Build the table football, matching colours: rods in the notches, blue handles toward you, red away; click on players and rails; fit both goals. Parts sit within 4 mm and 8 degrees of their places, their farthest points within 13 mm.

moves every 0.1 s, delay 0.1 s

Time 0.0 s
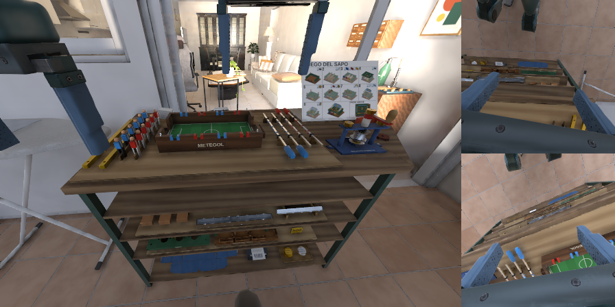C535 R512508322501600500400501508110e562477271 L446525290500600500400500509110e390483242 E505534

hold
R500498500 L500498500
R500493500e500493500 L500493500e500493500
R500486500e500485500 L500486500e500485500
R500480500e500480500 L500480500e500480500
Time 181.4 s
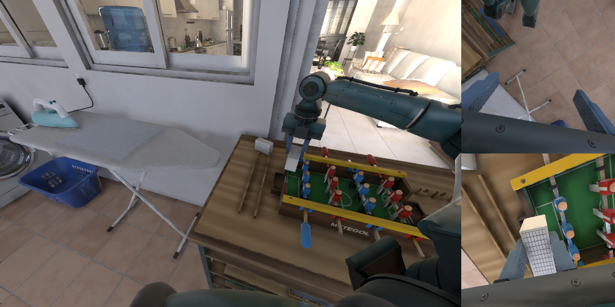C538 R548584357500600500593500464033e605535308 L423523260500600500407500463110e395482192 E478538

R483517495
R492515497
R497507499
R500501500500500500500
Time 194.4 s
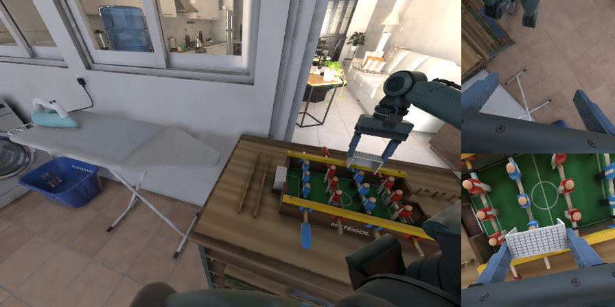C538 R605581348492599486411500545076e622539282 L423523260500600500407500463110e395482192 E478538

R515499487500518500500e506506483
R515499487500518500500e505507483 Le501502500
R515499488500519500500e504505484
R515500488500519500500e504504484
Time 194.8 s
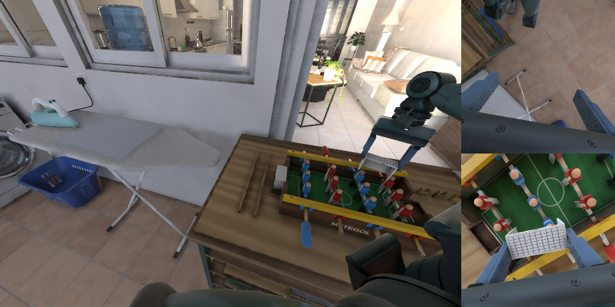C538 R612580343488599488427499568076e625541275 L423522260500600500407500463110e395481192 E478538

R515500488500518500500e504504483
R515500488500518500500e503507484
R515500488500518500500e503505485
R515500488500518500500
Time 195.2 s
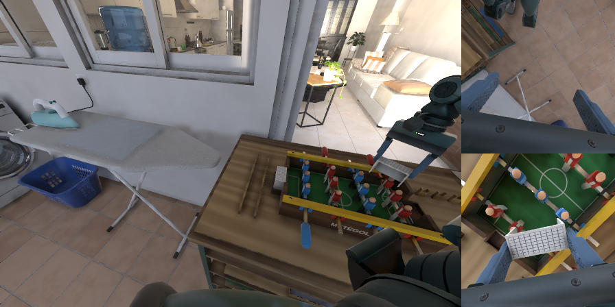C538 R618581337485599492449499586076e626544267 L423523260500600500407500463110e395482192 E478538

R515500487499519500500e503498483
R515499488500518500500e502497482
R516500488500518500500e502495482
R516501488500518500500e502494484
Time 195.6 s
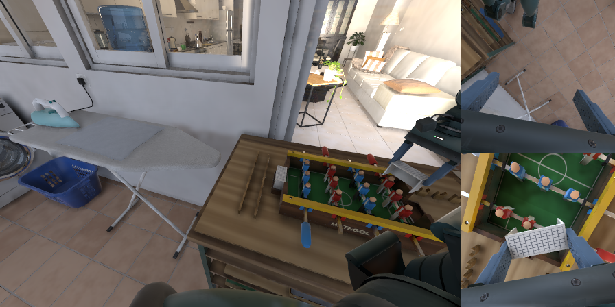C538 R625581332483599496474499597076e627543260 L423524260500600500407500463110e395482192 E478538

R516502488500519500500
R515501489500518500500
R515502488500518500500
R516504488500519500500
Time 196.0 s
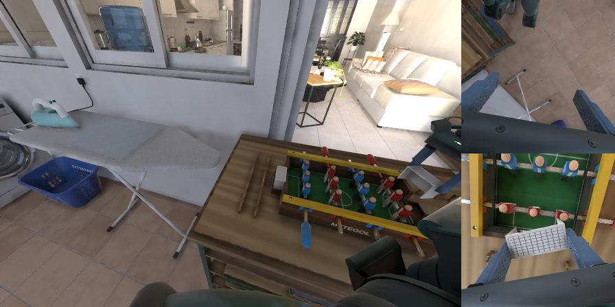C538 R631581327483598501502500600076e628542253 L423523260500600500407500463110e395482192 E478538

R515506488500518500500
R514509489500517500500
R512512491500513500500
R509516493e499507493
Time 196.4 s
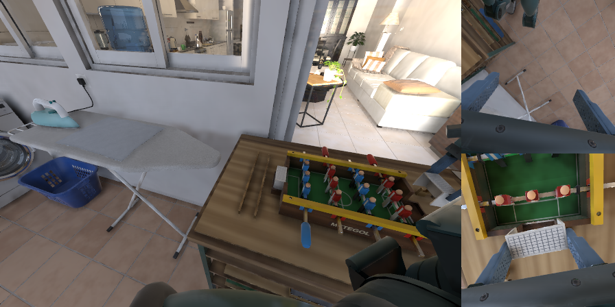C538 R638585322483598505529500596076e627543247 L423523260500600500407500463110e395482192 E478538

R506514495
R503507498500500500500
hold
hold
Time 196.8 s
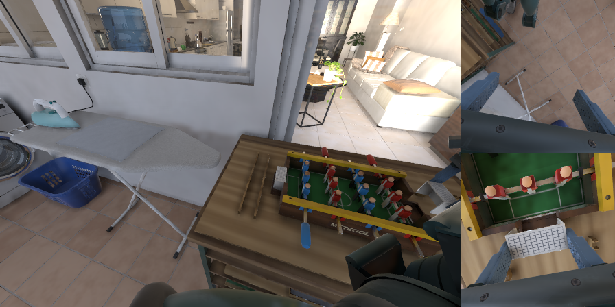C538 R640590320483598506531500595076e627545246 L423523260500600500407500463110e395482192 E478538

R499501502500500499500
R498502503
hold
R500502501
